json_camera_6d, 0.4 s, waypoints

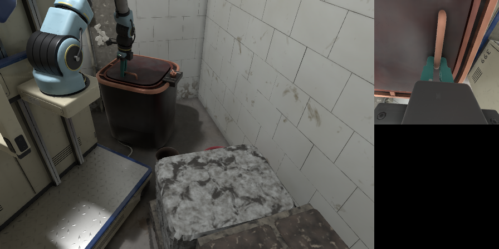R -336 -267 1300, -21 72 66, -30 60 -74, 10. Camera 702, 6 -77 -63
{"arm": {"position": [-0.336, -0.267, 1.300], "rotation": [0.930, 0.358, -0.086, -0.300, 0.599, -0.742], "gripper": 0.010}}

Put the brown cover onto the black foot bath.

{"arm": {"position": [-0.337, -0.260, 1.307], "rotation": [0.931, 0.353, -0.089, -0.299, 0.604, -0.739], "gripper": 0.000}}
